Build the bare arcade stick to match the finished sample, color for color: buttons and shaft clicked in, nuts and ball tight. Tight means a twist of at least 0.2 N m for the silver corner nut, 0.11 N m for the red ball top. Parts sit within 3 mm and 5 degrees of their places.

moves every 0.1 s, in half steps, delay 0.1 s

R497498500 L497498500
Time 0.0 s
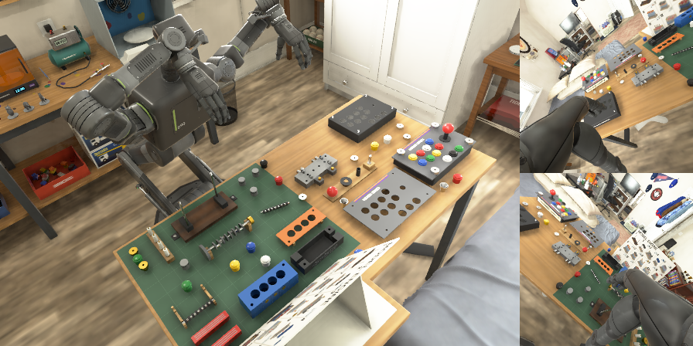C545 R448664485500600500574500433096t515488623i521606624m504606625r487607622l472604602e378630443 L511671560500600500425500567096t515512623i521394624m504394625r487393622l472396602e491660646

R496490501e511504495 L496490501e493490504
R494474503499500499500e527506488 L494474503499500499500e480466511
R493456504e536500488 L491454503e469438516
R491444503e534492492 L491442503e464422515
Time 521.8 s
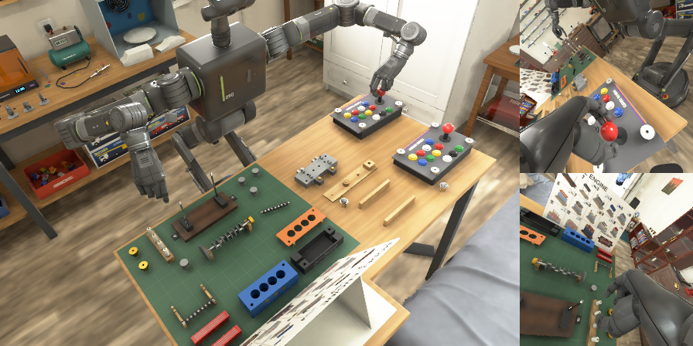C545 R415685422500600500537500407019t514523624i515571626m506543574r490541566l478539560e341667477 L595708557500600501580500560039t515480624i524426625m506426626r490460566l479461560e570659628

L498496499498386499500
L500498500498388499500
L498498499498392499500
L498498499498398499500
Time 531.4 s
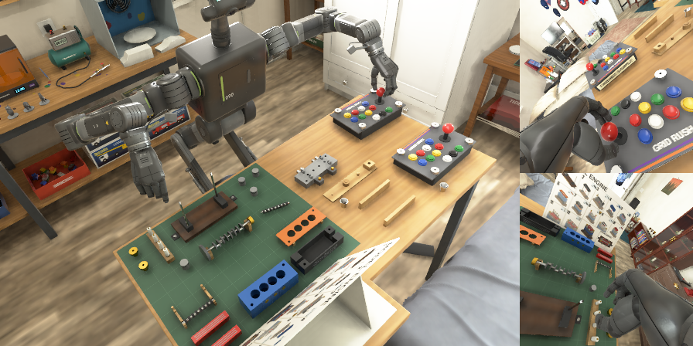C545 R415685422500600500537500407019t514523624i515571626m506543574r490541566l478539560e341668477 L595708557500600500435500576039t515480624i524427625m507426626r490460566l479460559e555675649

L501500498500394500500
L501500498502390501500
L501500498502388501500
Re502500501 L501500498502386501500e561430401
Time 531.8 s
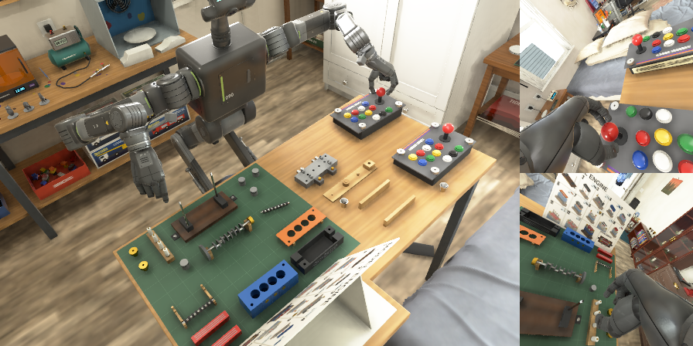C545 R415685422500600500537500407019t514523624i515571626m506543574r490541566l478539560e341668477 L595708557500600499401500511039t515480624i524427625m507426626r490460566l479460559e562668641

L503500499503392499500
L502496501504428501500
L499500502504470501500
L499498502502494501500
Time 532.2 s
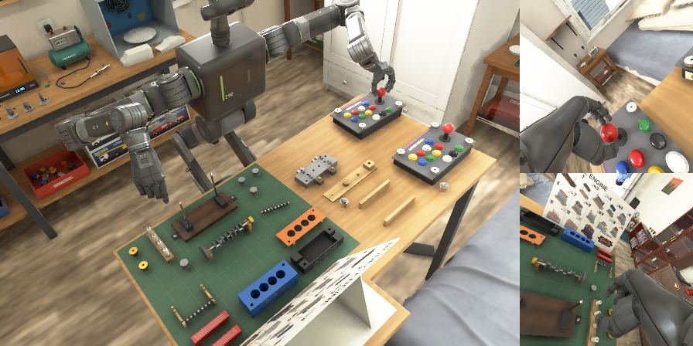C545 R415685421500600500537500407019t514523624i515571626m506543574r490541566l478539560e341668477 L595708557500600500412500452039t515480624i524427625m507426626r490460566l479460559e572657624

hold
hold
hold
L501500498
L503502499
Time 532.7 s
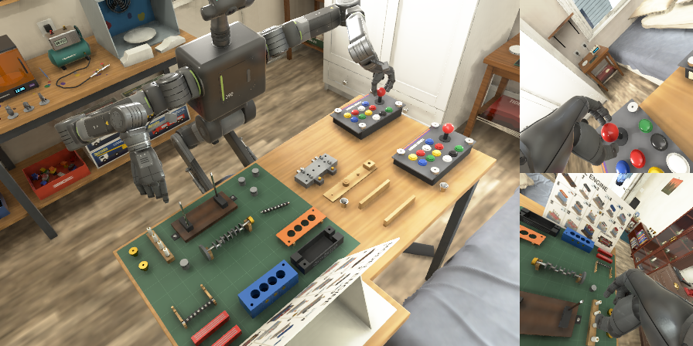C545 R415685422500600500537500407019t514523624i515571626m506543574r490541566l478539560e341668477 L595708557500600500413500451039t515480624i524427625m507426626r490460566l479460559e572657623

L502502501
hold
hold
hold
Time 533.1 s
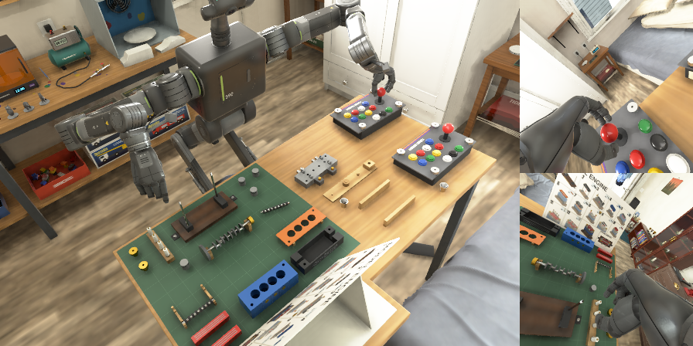C545 R415685422500600500537500407019t514523624i515571626m506543574r490541566l478539560e341668477 L595708557500600500413500451039t515480624i524427625m507426626r490460566l479460559e572657623

Lt500495500i500504500m500506499
hold
L500500500t500495500i500504500m500506500
Lt500501500i500504500m500505500
Lt500501500i500504500m500499500
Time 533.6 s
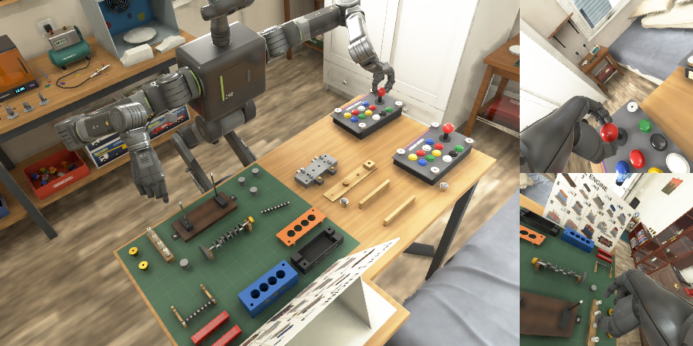C545 R415685422500600500537500407019t514523624i515571626m506543574r490541566l478539560e341668477 L595708557500600500413500451031t515477625i524431625m507431626r490460566l479460559e572657623

Lt500498499i500499500m500501499
Lt501492499i499501500m500503499
Lt501487498i499503499m499506499r500500497l500500497
L500498500500524500500i499505499
L500500500500566500500m500506498r500500497
L502500501499600502500t500490498r500500497l501499498
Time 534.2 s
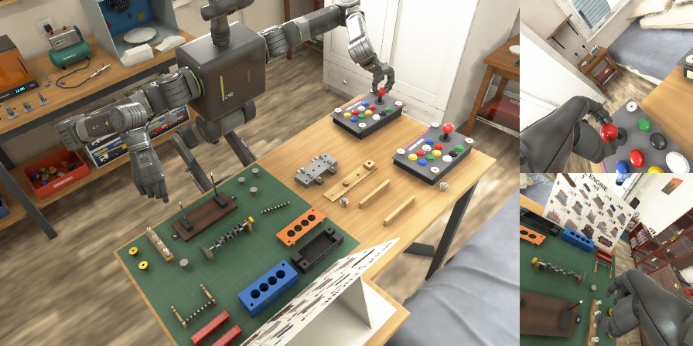C545 R415685421500600500537500407019t514523624i515571626m506543574r490541566l478539560e341668477 L595708557500600501410500456029t515476624i523431625m506432626r490460563l479460557e572657624

L499500502500614500500i500505499l501499498
L500498500498614499500t500488497i500506499m500507498r500500497l501499498e436566585
Re499498504 L500500500498610499500t500487497r500500497l500500498
L500500500498606499500t500486496i499507498m499508497l500500498e453552546
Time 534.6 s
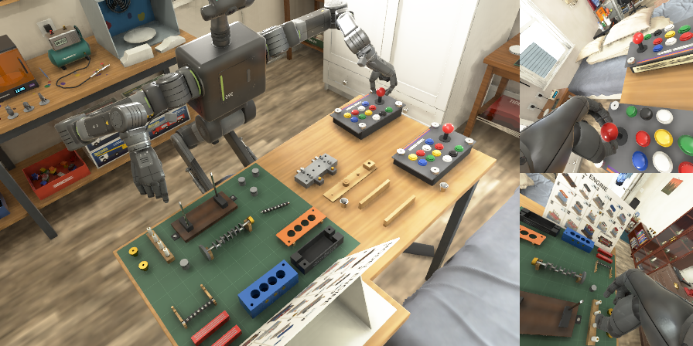C545 R415685422500600500537500407019t514523624i515571626m506543574r490541566l478539560e342668477 L595708557500600501404499528028t515476624i524432625m507432625r490460560l479459555e562668642

L500498500498604499500r500499498l500500498
L500500500499600502500l500499498
L502498501499598502500t501486497r500499499
L502498501499600502500e516492484
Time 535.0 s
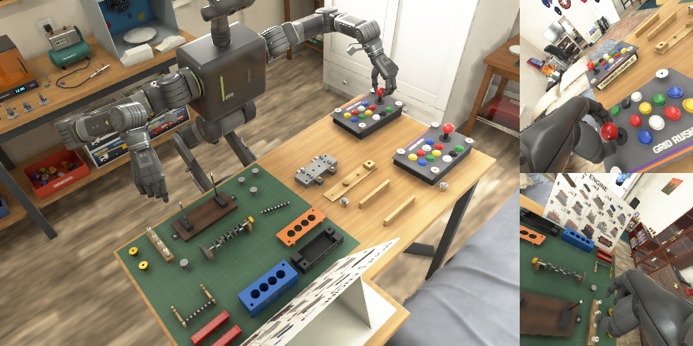C545 R415685422500600500537500407019t514523624i515571626m506543574r490541566l478539560e341668477 L595709557501600501447499585028t515475624i524432625m506432625r490459558l479459552e555675649

L500498500499604502500r499499499
L500498500500606500500
L500498500500612500500
L500498500502614501500t499486497r500498499
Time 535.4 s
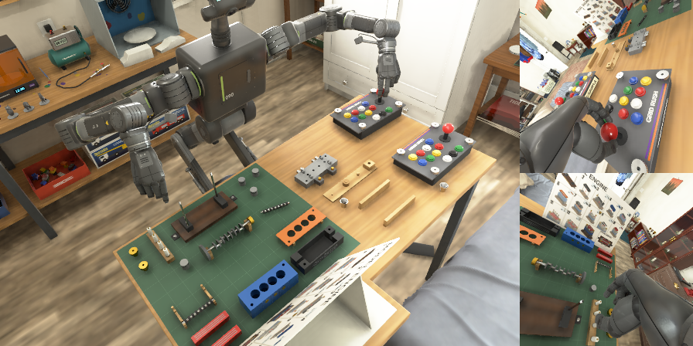C545 R415685422500600500537500407019t514523624i515571626m506543574r490541566l478539560e341668477 L595708557501600500516500599028t515475624i524432625m506432625r490458557l478458551e560671644

L502498501502614501500
L502498501502616501500
L500498500501616503500
L500498500502618501500
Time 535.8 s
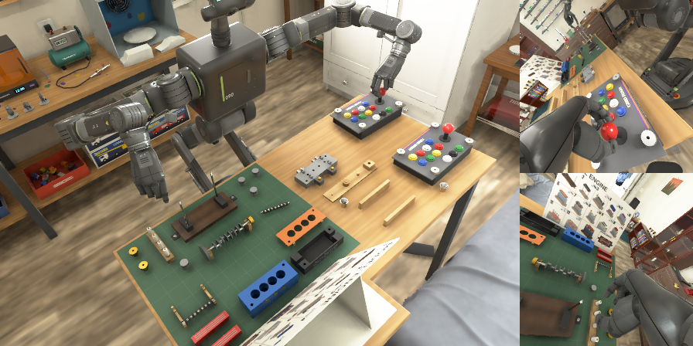C545 R415685422500600500537500407019t514523624i515571626m506543574r490541566l478539560e341668477 L595708557502600499582499558028t515474624i524431625m506431625r490457556l478458551e570660628

L500498500502616501500e529472409
L500498500503616499500
L500498500503616499500e515478431
Re500502500 L499498502503616499500t496488496i499508498e504464443
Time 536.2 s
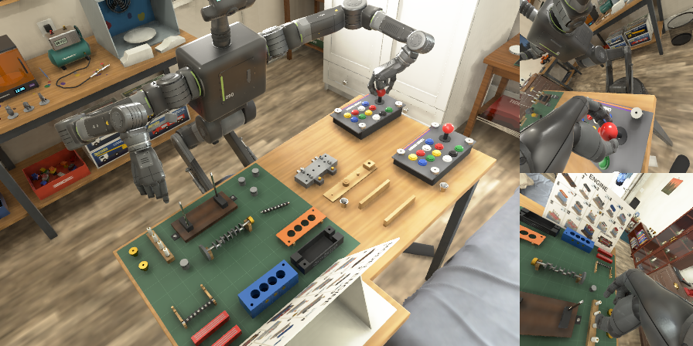C545 R415685421500600500537500407019t514523624i515571626m506543574r490541566l478539560e341667477 L595708557500600498598499480027t518474625i524431625m505432625r490457556l478458551e576654611

L501498503502588501500e498460463
L501496503502546501500t491488496m502507498
hold
Lt489488497i499505499m501508498
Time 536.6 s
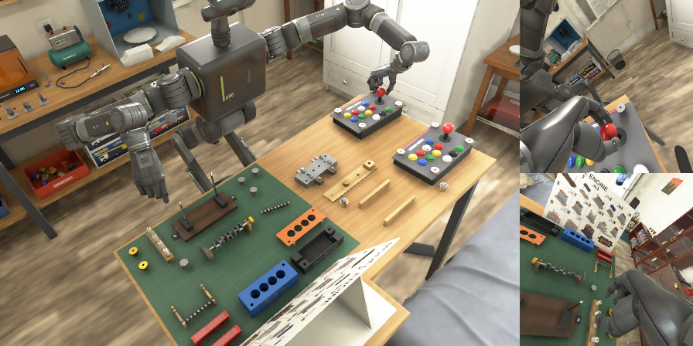C545 R415685421500600500537500407019t514523624i515571626m506543574r490541566l478539560e341668477 L595709557499600500570500429026t521474624i524433625m505433625r490457556l478458551e577649603

hold
L498498496t493491498i500503499m500506498
Lt499497499i500501500m500502499
Lt501501500i500499500m500499500
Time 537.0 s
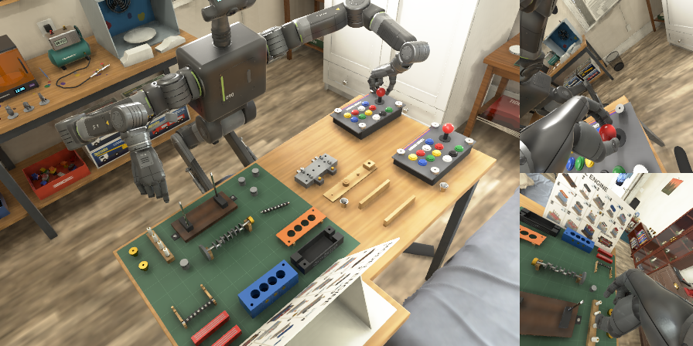C545 R416685422500600500537500407019t514523624i515571626m506543574r490541566l478539560e341668477 L596709558500600500570500428026t520474624i523434624m506432626r490457556l478458551e577649603

Lt500502500i500498500m500499500
Li500498500m500498500
Lt499502500i500497500m500498500
Lt498505500i500495500m500495500r500501502l500501501
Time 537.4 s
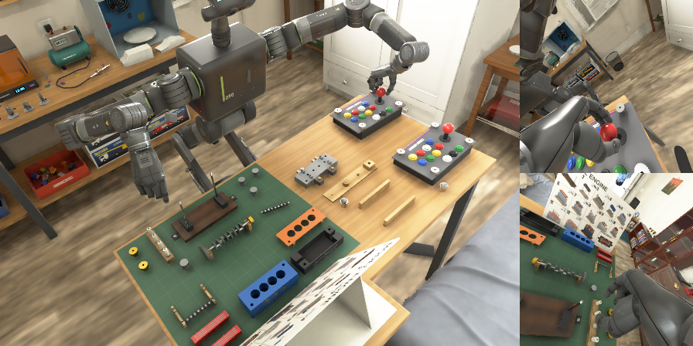C545 R415685422500600500537500407019t514523624i515571626m506543574r490541566l478539560e341668477 L595708557500600500569500428031t521476624i524431625m506429626r490457556l478458551e577648602

Lt497505500i500493500r500503503l500501503
Lt496504500i500496500r500502507l500501503
Ll501501506
L499496502t498501500r500500503
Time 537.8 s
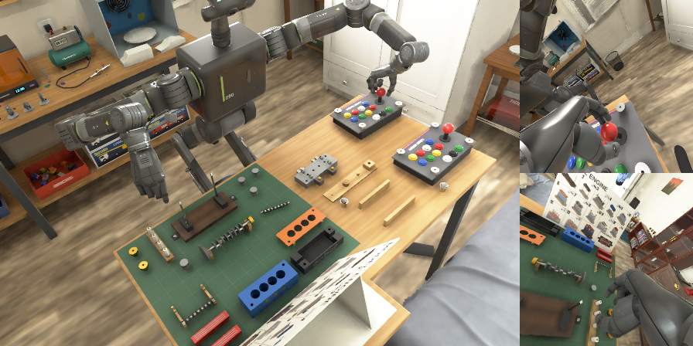C545 R415685421500600500537500407019t514523624i515571626m506543574r490541566l478539560e341668477 L595708557500600500569500428041t517481624i524425625m506425626r490459561l478460554e577648602

L499482502r500500502l501501504e497484498
L499468502500498500500t499500500r500500502l500500502e494474498
L500466500500492500500r500500502l500500501e492470497
L499472502500484500500r500500502e494476498
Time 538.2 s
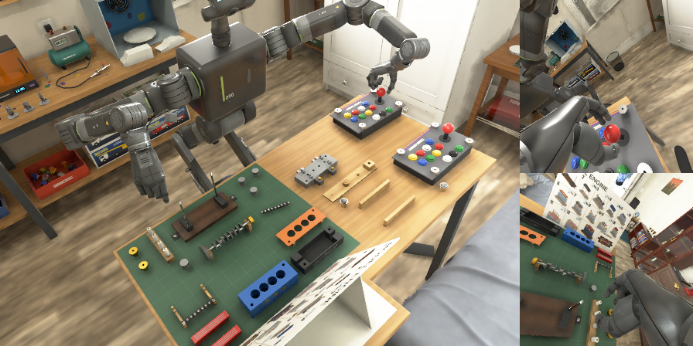C545 R415685421500600500537500407019t514523624i515571626m506543574r490541566l478539560e341668477 L595704557500600500570500429042t516482624i524425625m506425626r490459565l479461559e576646602

L499478502500474500500
L499480502500468500500
L498480503500464500500
L496480502500462500500
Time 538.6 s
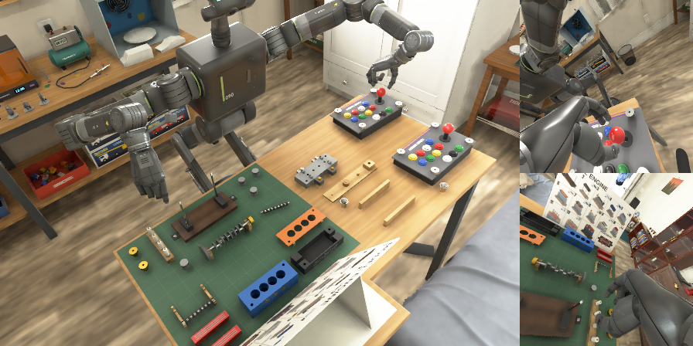C545 R415685421500600500537500407019t514523624i515571626m506543574r490541566l478539560e341668477 L595700557500600500582500443042t515482624i524425625m506425626r490459566l479461559e575643603

L493476503500460500500e497510527
L493474503500462500500
L492472504500462500500
L491470503500462500500
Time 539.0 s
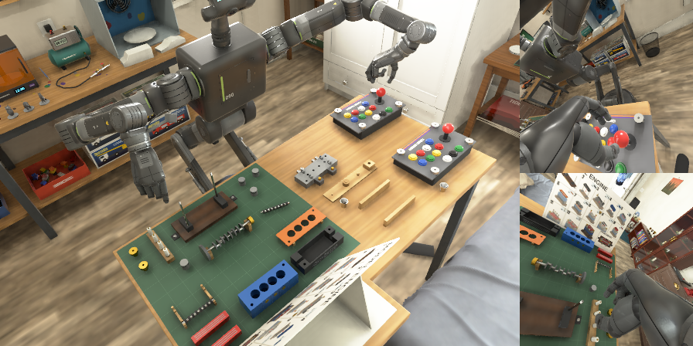C545 R415685422500600500537500407019t514523624i515571626m506543574r490541566l478539560e341668477 L594695557500600500595500468042t515482624i524425625m506425626r490459566l479461559e575644608

L488470504499460502500
L488470504499462502500
L488470507500462500500
L488470507500462500500
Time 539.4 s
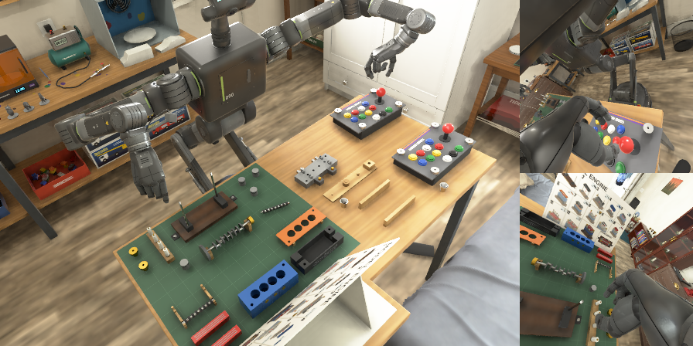C545 R415685422500600500537500407019t514523624i515571626m506543574r490541566l478539560e341668477 L592690558500600500600500494042t515482624i524425625m506425626r490459566l479461559e573645614

L488472504500460500500
L489474502500462500500
L491476503500462500500
L491478503500462500500e493528532
